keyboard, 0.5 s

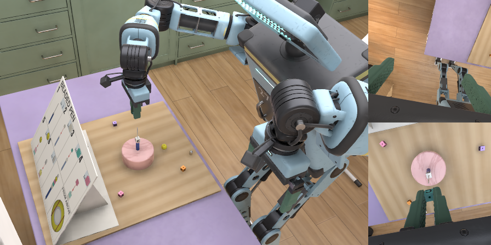R -98 884 906, -1 100 -1, -43 1 90, 13. L 206 652 483, 0 100 0, -44 0 90, 110. Base. Camera 1109, 4 71 70, 100 -6 0

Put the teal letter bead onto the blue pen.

R> d5 f3 s1 x13
